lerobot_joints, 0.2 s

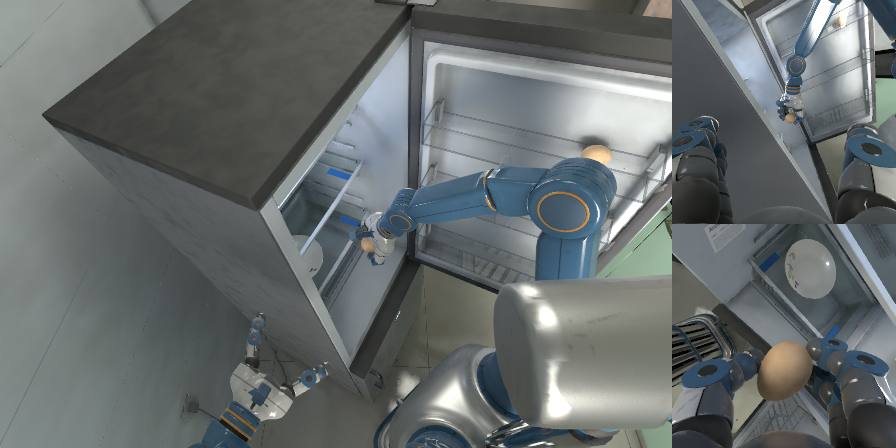R joints -19 15 -11 120 -19 24 49, 478 -115 330, 41 20 -89, 83 -49 27, 36, tips 0 -29 115, 15 30 117, -16 29 117. L joints 18 -10 -15 124 60 89 -55, 327 202 533, 32 -94 -12, -89 -26 -36, 115, tips 0 72 116, 15 -71 117, -15 -71 117. Torso joints 254. Camera 71 181 1168, 51 -27 -82, -64 -75 -15
{"right_j1.pos": -19.3, "right_j2.pos": 15.1, "right_j3.pos": -10.7, "right_j4.pos": 119.5, "right_j5.pos": -19.3, "right_j6.pos": 24.2, "right_j7.pos": 49.0, "right_grip.pos": 31, "right_thumb_x.pos": 0.0, "right_thumb_y.pos": -29.2, "right_thumb_z.pos": 115.1, "right_index_x.pos": 15.4, "right_index_y.pos": 29.5, "right_index_z.pos": 116.8, "right_middle_x.pos": -15.8, "right_middle_y.pos": 29.4, "right_middle_z.pos": 117.3, "left_j1.pos": 17.5, "left_j2.pos": -9.6, "left_j3.pos": -15.5, "left_j4.pos": 123.6, "left_j5.pos": 59.7, "left_j6.pos": 88.7, "left_j7.pos": -54.9, "left_grip.pos": 100, "left_thumb_x.pos": 0.0, "left_thumb_y.pos": 72.0, "left_thumb_z.pos": 115.6, "left_index_x.pos": 15.2, "left_index_y.pos": -70.7, "left_index_z.pos": 117.3, "left_middle_x.pos": -15.2, "left_middle_y.pos": -70.7, "left_middle_z.pos": 117.3, "t1.pos": 253.7}

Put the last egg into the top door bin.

{"right_j1.pos": -18.7, "right_j2.pos": 7.5, "right_j3.pos": -9.0, "right_j4.pos": 118.6, "right_j5.pos": -20.1, "right_j6.pos": 34.4, "right_j7.pos": 41.1, "right_grip.pos": 19, "right_thumb_x.pos": 0.0, "right_thumb_y.pos": -25.2, "right_thumb_z.pos": 114.1, "right_index_x.pos": 14.0, "right_index_y.pos": 25.6, "right_index_z.pos": 115.8, "right_middle_x.pos": -13.8, "right_middle_y.pos": 24.4, "right_middle_z.pos": 115.3, "left_j1.pos": 17.5, "left_j2.pos": -9.6, "left_j3.pos": -15.5, "left_j4.pos": 123.6, "left_j5.pos": 59.7, "left_j6.pos": 88.6, "left_j7.pos": -54.9, "left_grip.pos": 100, "left_thumb_x.pos": 0.0, "left_thumb_y.pos": 72.0, "left_thumb_z.pos": 115.6, "left_index_x.pos": 15.2, "left_index_y.pos": -70.7, "left_index_z.pos": 117.3, "left_middle_x.pos": -15.2, "left_middle_y.pos": -70.7, "left_middle_z.pos": 117.3, "t1.pos": 253.7}
